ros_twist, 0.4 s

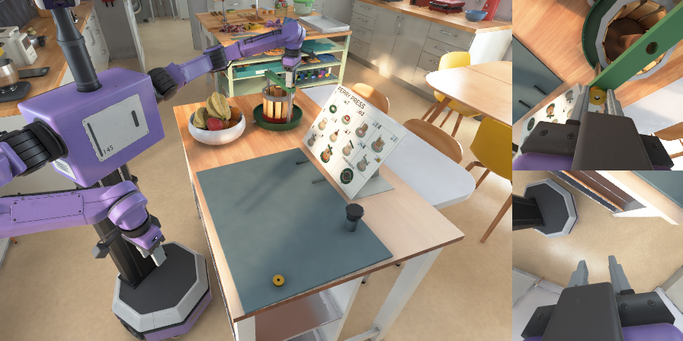R 441 -213 1033, 0 8 -100, 100 0 0, 38. L 380 715 1144, 0 0 -100, -4 100 0, 29. Base. Camera 899 -448 1674, -40 66 -64, 86 51 -1

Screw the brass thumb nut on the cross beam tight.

right_twist: {linear: {x: 0.000, y: 0.000, z: 0.000}, angular: {x: 0.00, y: 0.00, z: 0.00}}
right_gripper: {position: 0.038}
left_twist: {linear: {x: 0.000, y: 0.000, z: 0.000}, angular: {x: 0.00, y: 0.00, z: 0.36}}
left_gripper: {position: 0.043}
cmd_vel: {linear: {x: 0.000, y: 0.000}, angular: {z: 0.000}}
